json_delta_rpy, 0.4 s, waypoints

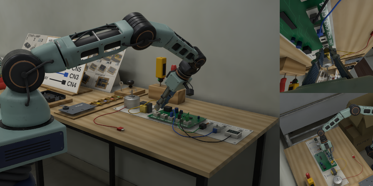R 669 123 66, -10 57 -82, -98 -18 0, 21. Base. Camera -273 -865 496, 62 74 -27, 77 -64 1

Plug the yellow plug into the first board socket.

{"arm": {"position": {"x": -0.7, "y": -0.5, "z": -12.4}, "grip": 0.00}}
